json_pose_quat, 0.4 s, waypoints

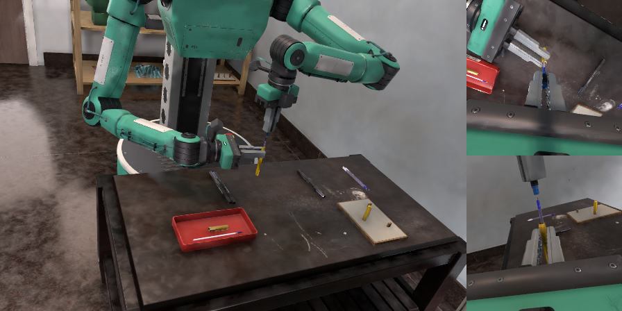R 472 38 112, 16 99 -1, 99 -16 -1, 9. L 475 47 196, -1 -1 -100, -26 96 0, 7. Base. Camera 1274 -464 641, -76 40 -51, 37 91 17
{"right": {"position": [0.472, 0.038, 0.112], "rotation": [0.459, -0.544, -0.455, -0.536], "gripper": 0.009}, "left": {"position": [0.475, 0.047, 0.196], "rotation": [0.003, 0.133, -0.991, 0.003], "gripper": 0.007}, "base": [0.000, 0.000, 0.000]}

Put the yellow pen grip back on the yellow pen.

{"right": {"rotation": [0.458, -0.544, -0.455, -0.535], "gripper": 0.000}, "left": {"position": [0.476, 0.047, 0.187], "gripper": 0.000}}
